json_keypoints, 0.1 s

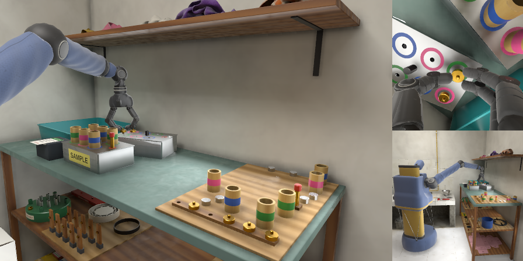R 801 -881 110, -2 -4 -100, 44 90 -4, 18, tips 0 -22 159, 15 19 160, -15 19 161. Base. Camera -522 -526 372, 85 -49 -19, -50 -87 2
{"arm": {"points": [802.9, -876.7, 230.3, 792.7, -898.3, 111.1, 809.5, -864.2, 109.6], "thumb": [0.0, -21.6, 159.2], "index": [15.2, 19.1, 160.4], "middle": [-15.2, 18.9, 160.6]}, "base": [0.0, 0.0, 0.000]}

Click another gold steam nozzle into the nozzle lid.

{"arm": {"points": [802.9, -876.4, 223.1, 795.9, -891.3, 103.7, 806.1, -870.5, 102.8], "thumb": [0.0, 0.4, 144.2], "index": [15.2, 2.1, 152.4], "middle": [-15.2, 1.9, 151.5]}}
